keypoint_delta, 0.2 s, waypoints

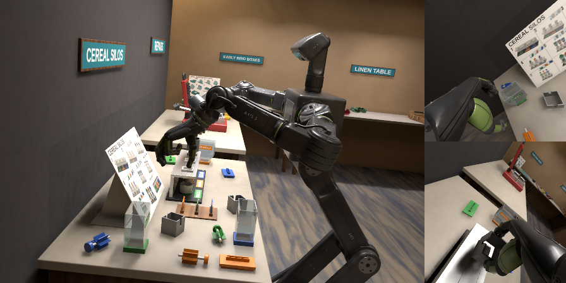R -50 422 1838, 1 100 0, 2 0 100, 53, tips 15 11 124, 23 79 125, 6 79 125, -10 42 56, -22 42 51. L -72 314 1066, -1 100 0, 100 1 -3, 58, tips 15 -10 124, 24 -83 126, 6 -83 126, -10 -40 66, -21 -39 59. Base. Camera 605, 2 22 97, 99 -10 0

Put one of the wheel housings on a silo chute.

R499523501500501514498501485t501518498i499492499m500490498r500499501l501499501 L499500500505501499496501499t499501500i500500500m500499500l499500500 B500500500
